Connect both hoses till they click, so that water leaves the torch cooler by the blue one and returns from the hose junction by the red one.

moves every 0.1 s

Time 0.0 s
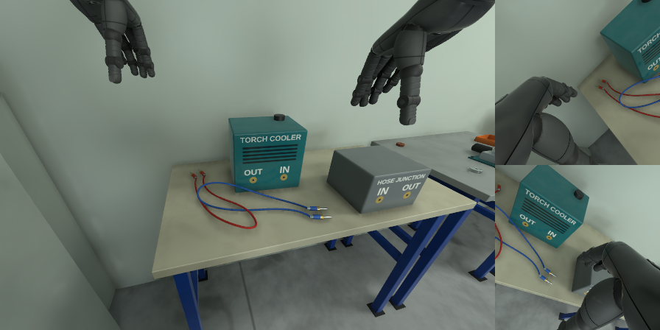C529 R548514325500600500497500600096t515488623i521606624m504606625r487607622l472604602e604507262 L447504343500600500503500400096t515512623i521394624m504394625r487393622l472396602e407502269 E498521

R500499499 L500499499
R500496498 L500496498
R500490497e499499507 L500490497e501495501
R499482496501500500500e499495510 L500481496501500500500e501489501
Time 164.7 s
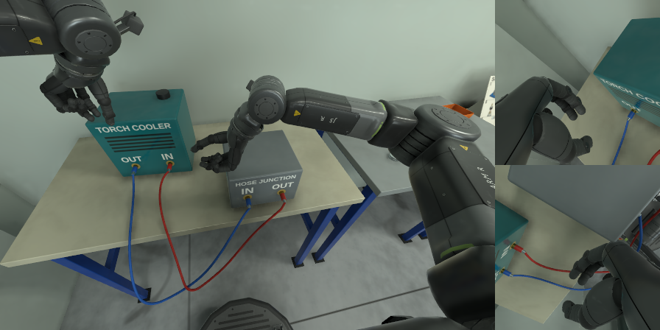C546 R468582336405531499531595504030t515524624i524570625m506569625r490541566l479539559e580553318 L416557341492600505593509465030t515476625i523431625m506431625r490460567l479461560e393504270 E491546

R517490494 L497498491503507496500
R509495496
hold
hold
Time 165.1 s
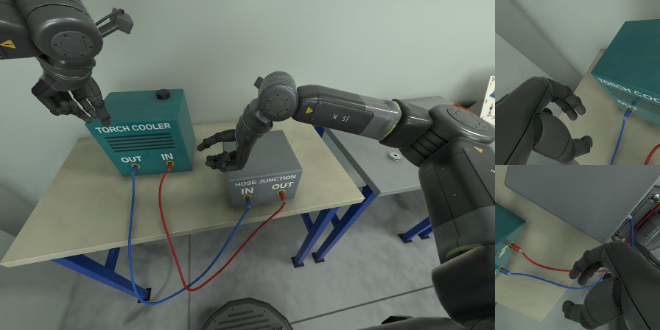C546 R473580335405531498531595504030t515524624i524570625m506569625r490541566l479539559e585553316 L416557340496600508591507459030t515476625i523431625m506431625r490460567l479461560e388505266 E491546

hold
L500499498
hold
R501499498
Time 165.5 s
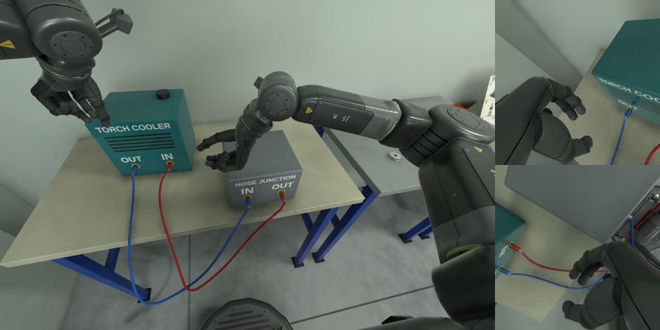C547 R473580335405531498531595504030t515524624i524570625m506569625r490541566l479539559e584553316 L415557339496600508591507459030t515476625i523431625m506431625r490460567l479461560e388505266 E491546

R502498497
R502498497
hold
R500499498
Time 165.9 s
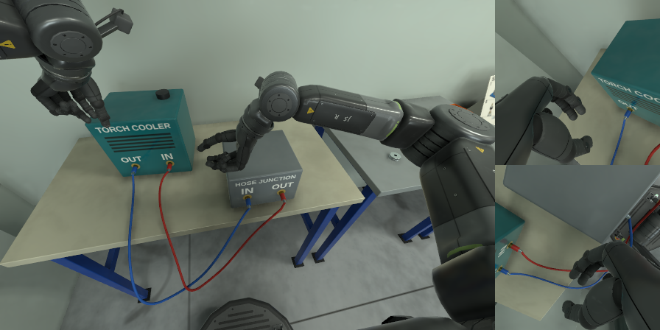C547 R473579334405531498531595504030t515524624i524570625m506569625r490541566l479539559e585552316 L415557339496600508591507459030t515476625i523431625m506431625r490460567l479461560e388505266 E491546

hold
hold
hold
L501499499
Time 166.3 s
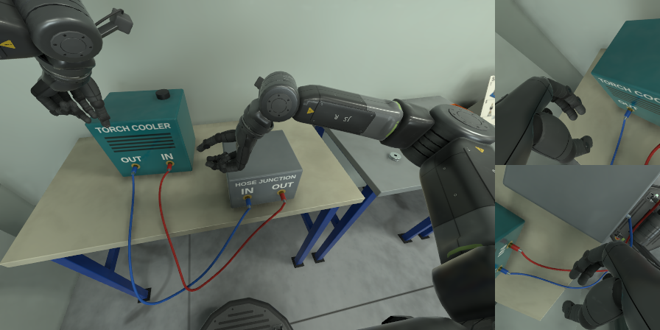C547 R473579334405531498531595504030t515524624i524570625m506569625r490541566l479539559e585552316 L415557339496600508591507459030t515476625i523431625m506431625r490460567l479461560e388505266 E491546

hold
hold
hold
hold
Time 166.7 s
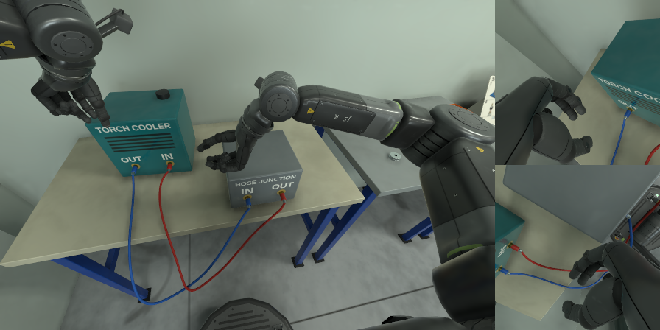C547 R473579334405531498531595504030t515524624i524570625m506569625r490541566l479539559e585552316 L416557339496600508591507459030t515476625i523431625m506431625r490460567l479461560e388505266 E491546

done
